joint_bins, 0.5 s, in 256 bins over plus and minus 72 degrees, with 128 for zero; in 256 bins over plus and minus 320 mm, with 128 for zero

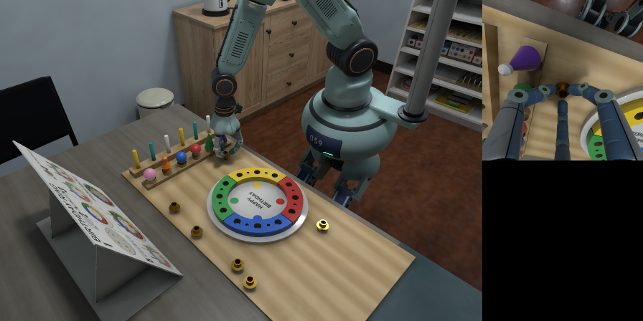R joints 26 28 123 11 20 -113, 338 -181 43, 0 -1 -100, 22 97 -1, 24, tips 0 -20 146, 17 9 146, -18 10 146. Torso joints 236. Base. Camera 934 518 744, -54 -56 -63, -72 69 0

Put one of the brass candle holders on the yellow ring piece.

128 128 128 128 128 128 26 128 129 128 127 127 128 129 127 128 128 128 128 128
